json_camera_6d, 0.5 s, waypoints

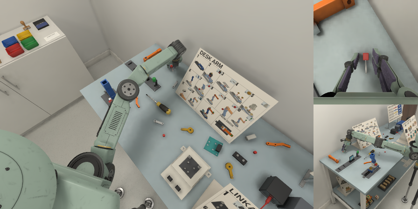R 103 -272 1041, -4 10 99, 98 -20 6, 36. Base. Camera 795, -5 -50 -86
{"arm": {"position": [0.103, -0.272, 1.041], "rotation": [-0.201, -0.976, 0.087, 0.979, -0.197, 0.055], "gripper": 0.036}, "base": [0.000, 0.000, 0.000]}

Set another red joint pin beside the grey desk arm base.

{"arm": {"position": [0.104, -0.272, 1.041], "rotation": [-0.197, -0.977, 0.085, 0.980, -0.193, 0.052], "gripper": 0.000}, "base": [0.000, 0.000, 0.000]}
